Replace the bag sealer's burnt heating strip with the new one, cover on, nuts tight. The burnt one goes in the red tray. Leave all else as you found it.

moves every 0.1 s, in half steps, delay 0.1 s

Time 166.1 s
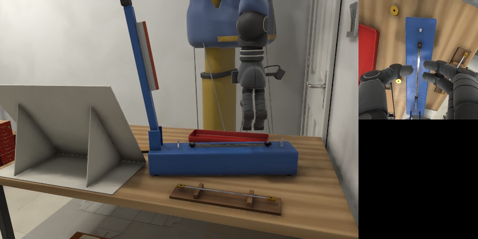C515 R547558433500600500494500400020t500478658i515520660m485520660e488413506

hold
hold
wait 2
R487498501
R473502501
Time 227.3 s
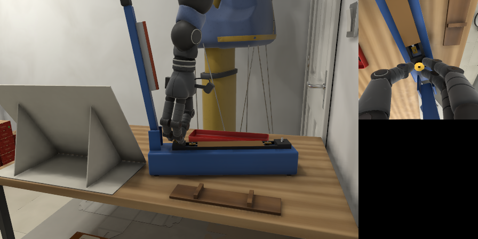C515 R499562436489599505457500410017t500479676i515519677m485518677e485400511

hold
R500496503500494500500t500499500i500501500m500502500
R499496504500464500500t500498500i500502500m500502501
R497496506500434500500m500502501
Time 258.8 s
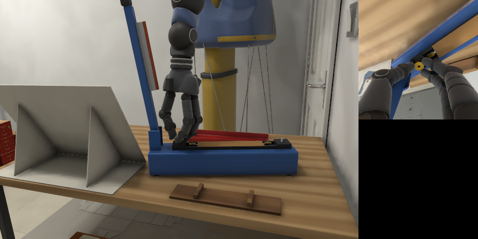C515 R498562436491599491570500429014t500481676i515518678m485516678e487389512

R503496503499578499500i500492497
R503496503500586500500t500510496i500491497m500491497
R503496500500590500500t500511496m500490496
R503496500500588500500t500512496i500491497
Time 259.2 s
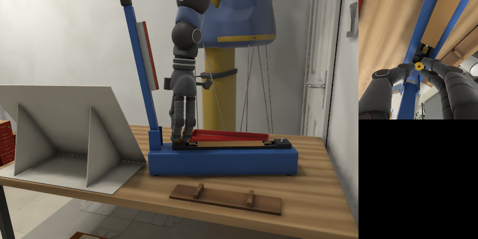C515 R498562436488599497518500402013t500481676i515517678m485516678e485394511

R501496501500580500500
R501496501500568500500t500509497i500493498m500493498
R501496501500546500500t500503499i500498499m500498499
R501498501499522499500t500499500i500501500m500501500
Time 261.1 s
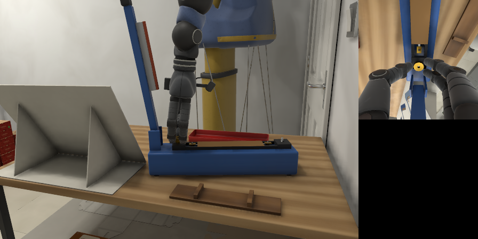C515 R499562436488599501490500401026t500475677i515523678m485523678e485396511

R497496503500412500500t500505500i500496500m500496500
R497496503500418500500m500495500
R497496503500430500500t500505500i500496500m500495500
R499496504500454500500t500505500i500495500m500495500
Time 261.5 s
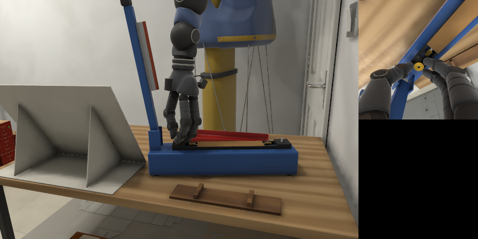C515 R498562436490599493560500420020t500478677i515521678m485521678e486390512

R500496503500478500500t500500499m500495500
R499496501499496499500t500500499i500499500m500500499
R500498503499512499500t500506498i500497499m500496498
R500498503500538500500t500512496i500495497m500493497
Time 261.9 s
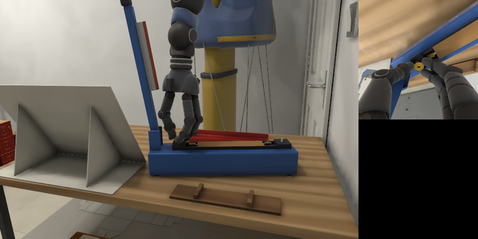C515 R498562436492599491576500435017t500478677i515518678m485518679e487388512

R501496501500562500500t500515495i500492497m500490497
R504496501500578500500i500492497
R504496501500588500500
R503496500500592500500i500491497
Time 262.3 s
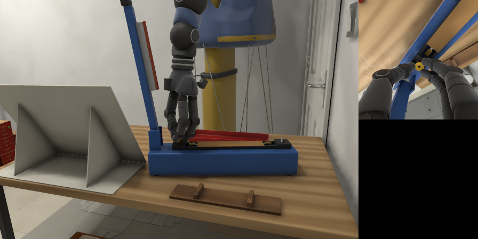C515 R498562436489599495543500410012t500482676i515517677m485516677e486392512

R503496500500590500500
R503496500499582501500
R501496501499570501500t500509497i500494498m500494498
R501496501499548499500t500503499i500498499m500498499
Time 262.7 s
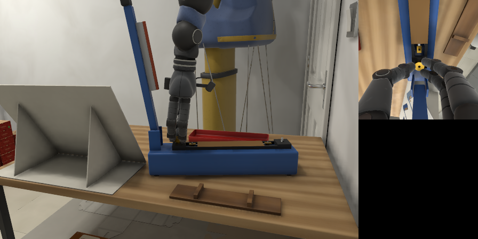C515 R499562436488599502486500401012t500482676i515517677m485516677e485398511

R501496501499524499500t500499500i500501500m500501500
R500496503500510500500t500498500i500502500m500502500
Rt500497500i500503500m500503500
Rt500496500i500504500m500504500
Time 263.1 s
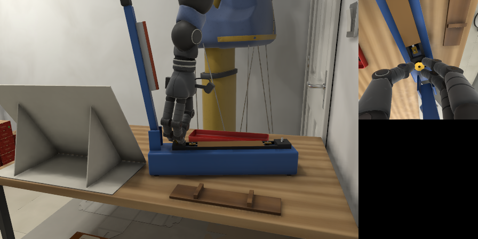C515 R499562436489599505457500410015t500480677i515518678m485517678e485400511

Ri500504500m500504500
Ri500502500m500503500
R500496503500494500500m500502500
R499496504500464500500i500501500m500502500
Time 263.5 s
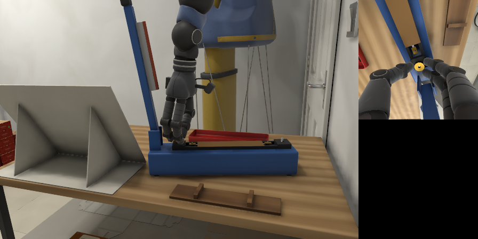C515 R499562436489599505457500410023t500476677i515522678m485521678e485400510

R497496506500434500500t500499500
R497496506500416500500
R499496504500410500500
R497496503499410501500
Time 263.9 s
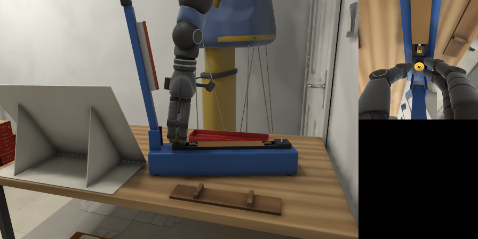C515 R499562436488599501498500400025t500475677i515523678m485523678e485396511

R496496504500412500500t500504500i500496500m500497500
R497498506500418500500t500505500m500496500
R497496503499430499500t500505500i500496500m500496500
R499496504499454499500t500505500i500495500m500496500
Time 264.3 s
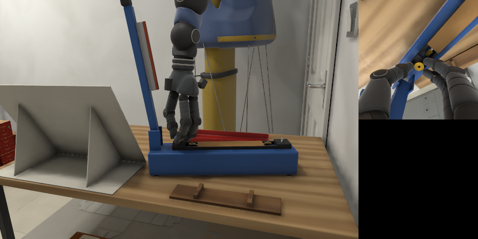C515 R498562436490599493560500420020t500478677i515521678m485521678e487390511

R500496503500478500500t500500499i500501500m500496500
R501496501500496500500i500501500m500496500
R501496501499512499500t500504498i500498499m500499499
R500496503499538499500t500510497i500493498m500497498
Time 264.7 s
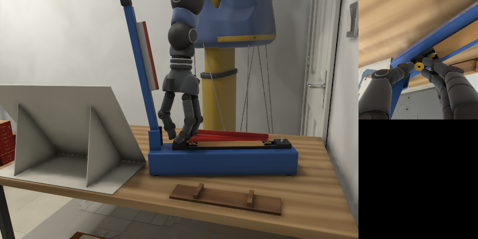C515 R498562436492599491576500435017t500479677i515520678m485517678e487388512

R501496504500562500500
R503496503500580500500t500508498i500495499
R504498501500588500500t500508498i500494498m500497499
R503498500500590500500t500509497i500493498m500495499
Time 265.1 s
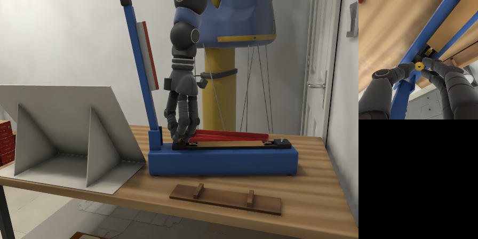C515 R498562436489599495543500410014t500481676i515519678m485517677e486392512

R503498500500590500500t500510496i500492497
R503498500500582500500t500511496i500491497m500494498
R500498500500568500500t500509497i500493498m500495499
R500498500500546500500t500503499i500498499m500498499
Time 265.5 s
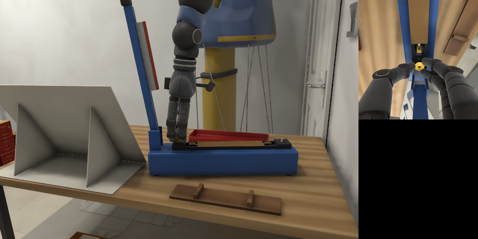C515 R499562436488599503479500402013t500482676i515517678m485517677e485398511

R501496501500524500500t500499500i500502500m500501500
R500498503499510501500t500498500i500503500m500503500
R500498503t500497500i500504500m500504500
Rt500496500i500504500m500504500
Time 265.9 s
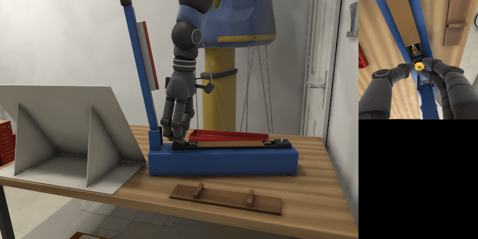C515 R499562436489599505457500410016t500480677i515519678m485518677e485400510

Rm500503500
hold
Rt500499500m500502500
Rt500499500
Rm500501501
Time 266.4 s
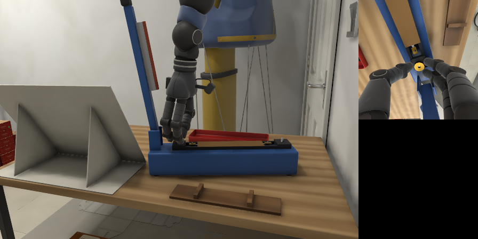C515 R499562436488599505457500410024t500476677i515523678m485522677e485400510

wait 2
R499496504500466500500
R499496504500430500500
R497496506500414500500
R497496506500410500500
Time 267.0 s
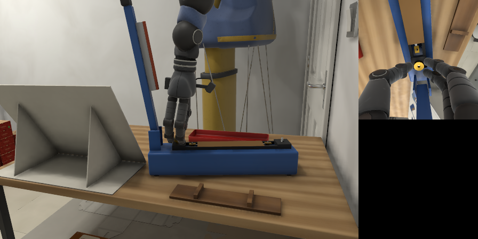C515 R498562436488599502481500402025t500475677i515523678m485523678e485398511

R497496506500408500500
R497496503500410500500t500504500i500497501m500495500
R499498504500418500500t500505500i500496501m500494500
R497496503500430500500t500505500i500496500
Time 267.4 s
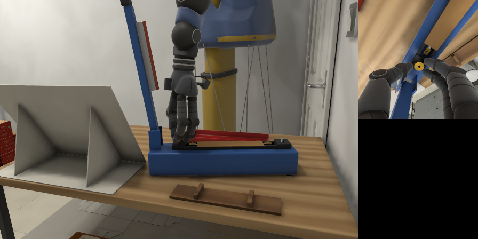C515 R498562436489599494548500412024t500476677i515522678m485522678e486392511

R499496504500454500500t500505500i500494500m500494500
R500496503499478499500t500500499i500494500m500494500
R500496503499496499500t500503499i500498499m500497499
R500496503500512500500t500508497i500495497m500495497
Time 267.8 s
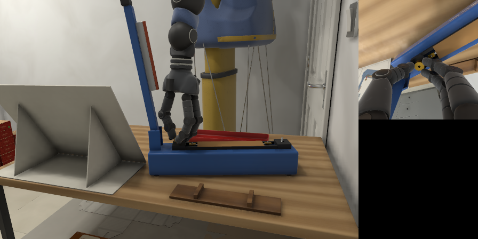C515 R498562436492599490576500435016t500479677i515518679m485517679e487388512

R500498503500538500500t500514495i500493496m500492496
R503496503499562499500t500514495i500491496m500491496
R503496503499580499500t500511495i500493497m500493497
R504496501500588500500t500512495i500491497m500492497
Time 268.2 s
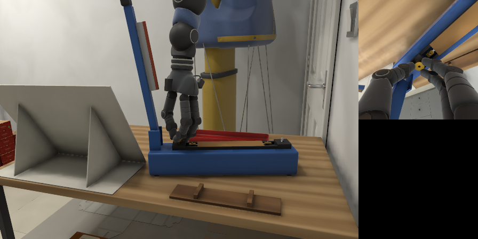C515 R498562436490599492557500418012t500481676i515517678m485515678e486390512

R503496500500590500500
R503496500500590500500
R503496500499582499500
R501496501499570499500t500509497i500493498m500494498
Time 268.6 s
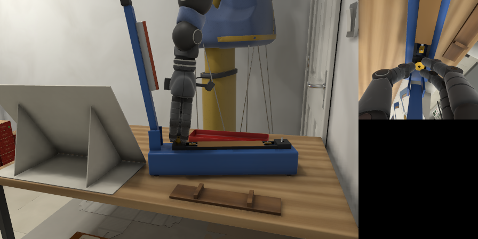C515 R498562436488599499502500400012t500482676i515517678m485515677e485397511

R501496501500546500500t500503499i500498499m500498499
R501496501500524500500t500499500i500501500m500501500
R501496501500510500500t500498500i500502500m500502500
Rt500497500i500503500m500503500
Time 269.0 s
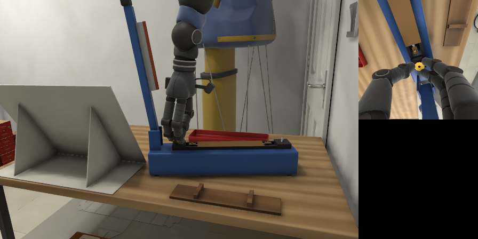C515 R499562436489599505458500409014t500481676i515518678m485516678e485400511

Rt500496500i500504500m500504500
hold
Rt500499500m500503500
R497496503500494500500
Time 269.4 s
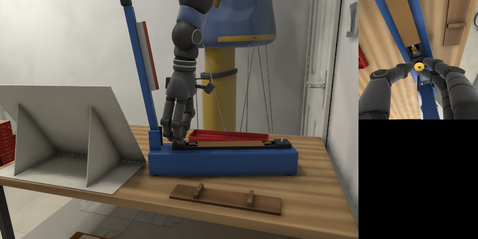C515 R499562436489599505457500410021t500477676i515522678m485520678e485400510

R499496504500464500500
R497496506500434500500t500499500m500502500
R497496506500416500500i500501500
R497496506500410500500
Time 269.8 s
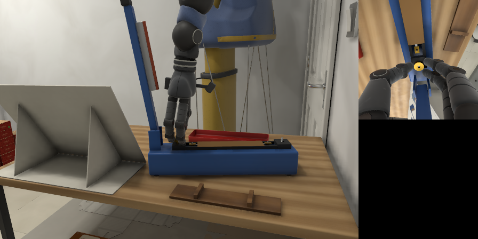C515 R499562436488599503474500403022t500477676i515522678m485521678e485398511

R499496504500408500500t500499500
R497496503500410500500t500504500i500496500m500497500
R499498504500418500500i500495500m500496500
R496496504499430499500t500505500i500495500
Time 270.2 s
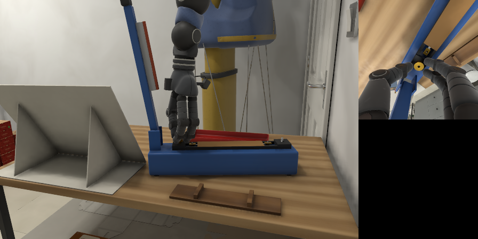C515 R498562436489599495548500412024t500476676i515523678m485522678e486392511

R497496503499454499500t500499500i500495500m500496500
R500496503500478500500i500499500m500496501
R500496503500496500500t500498500
R500496503499512499500m500495500
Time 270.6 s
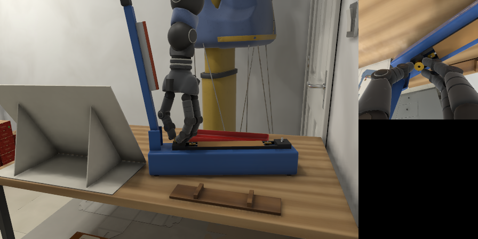C515 R498562436492599491576500436018t500478677i515518679m485518678e487388512

R500496503499538499500t500503499i500496499m500498499
R500496503500564500500t500508497i500493497m500495497
R501498504500580500500t500512496i500490496m500492496
R503498503500588500500t500512496i500489496m500491496
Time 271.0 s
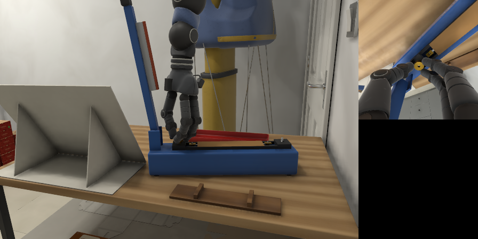C515 R498562436490599493557500418015t500479676i515518678m485516678e486390512

R501496501500590500500
R501496501500588500500m500491497
R501496501500582500500
R501496501500570500500t500507498i500492498m500494498
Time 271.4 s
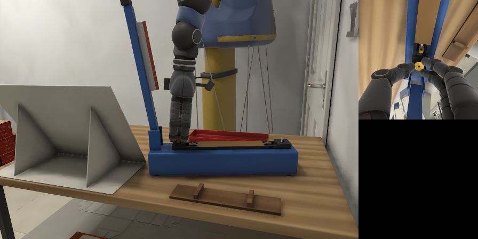C515 R498562436488599501494500400013t500481676i515517678m485515677e485397511

R501496501500546500500t500503499i500498499m500498499
R500496503500522500500t500499500i500501500m500501500
R500498503499508501500t500498500i500503500m500502500
Rt500497500i500503500m500503500
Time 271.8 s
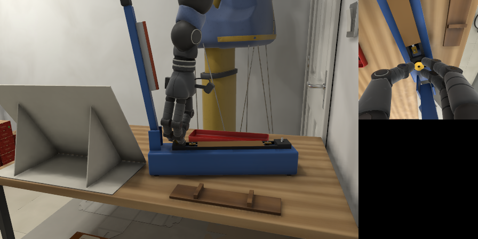C515 R499562436489599505458500409015t500480676i515518678m485516678e485400511

R500496503500500500500t500497500i500503500m500503500
Ri500503500
Rt500500499
Rt500501500i500502500m500503500
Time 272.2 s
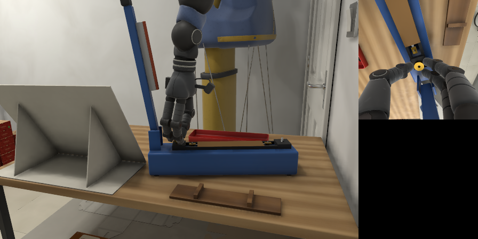C515 R499562436489599505457500410021t500476676i515521678m485519678e485400510

Rt500499500i500502500m500503500
Rt500499501m500503500
hold
hold
R499498504500466500500t500499500
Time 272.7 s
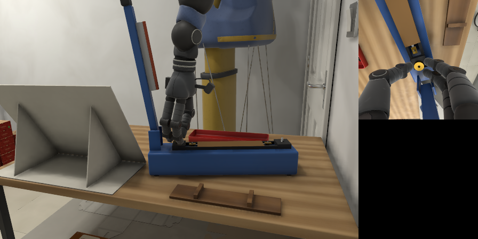C515 R499562436489599505457500410025t500476676i515523678m485523678e485400510

R500498506500430500500
R499496507500414500500
R499496507500410500500
R496496504500408500500
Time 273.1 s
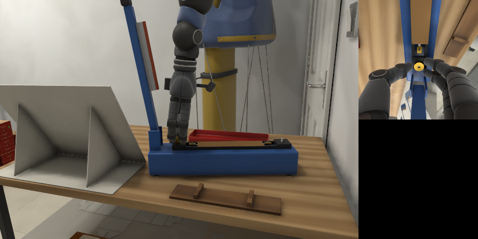C515 R499562436488599500498500400026t500475676i515523678m485523678e485397511

R497496503500410500500t500504500i500496500m500496500
R499498504500418500500i500495500
R497496503499430499500t500505500i500495500m500496500
R497496503499454499500t500505500i500495500m500495500
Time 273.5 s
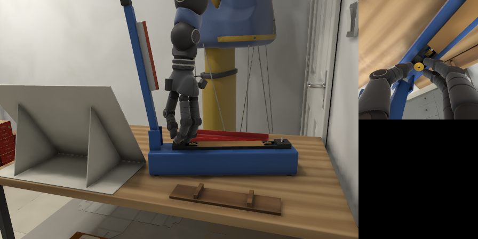C515 R498562436490599493560500420021t500478676i515521678m485521678e487391511

R499496504500478500500t500502500i500495500
R500496503500496500500t500499500i500499500m500499500
R500496503499512499500t500505498i500496498m500497499
R500498503499538499500t500510496i500493497m500494497
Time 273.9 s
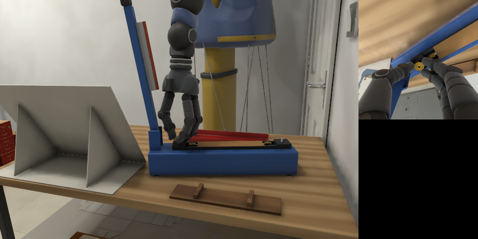C515 R498562436492599491576500435017t500479677i515518679m485518678e487388512

R503496503500562500500t500514495i500490496m500491497
R504496501500580500500m500492497
R504496501500588500500
R503496500500590500500i500490497
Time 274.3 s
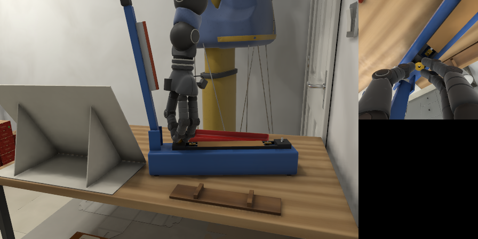C515 R498562436489599495543500410012t500482676i515517678m485516677e486392512

R503496500500590500500
R501496501500582500500
R501496501500570500500t500509497i500493497m500495498
R501496501500546500500t500503499i500498499m500498499
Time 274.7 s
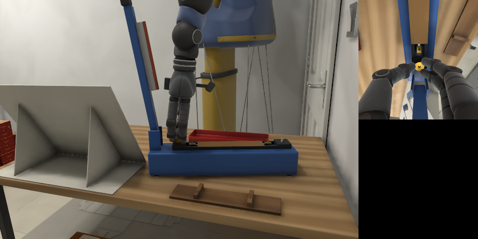C515 R499562436488599502486500401011t500482676i515516678m485515677e485398511

R500496503499524501500t500499500i500501500m500501500
R500496503t500498500i500502500m500502500
R500496503500502500500t500497500i500503500m500503500
Rt500496500i500504500m500504500
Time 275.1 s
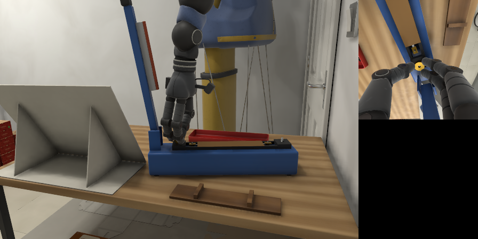C515 R499562436489599505457500410015t500480676i515518678m485517677e485400510

Rt500497500
hold
R500496503500494500500i500502500m500502500
R499496504500466500500t500499500
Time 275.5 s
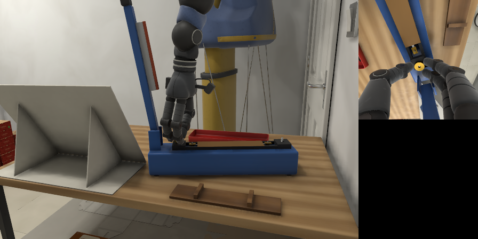C515 R499562436489599505457500410022t500477676i515522678m485521677e485400510

R497496506500434500500m500502501
R497496506500416500500
R499498504500410500500
R497496503500408500500t500499500
